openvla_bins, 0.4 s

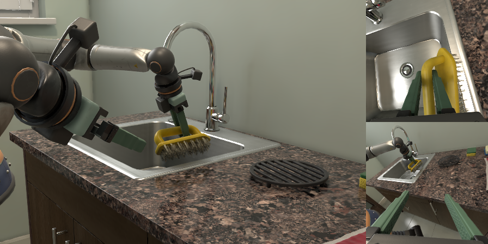R -98 9 608, 30 23 93, 81 46 -37, 80. L 3 33 1193, 25 80 54, 51 37 -78, 21. Camera 1150, 0 -98 -22

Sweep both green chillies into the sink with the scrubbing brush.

128 128 128 128 128 128 255 97 132 179 155 128 137 0
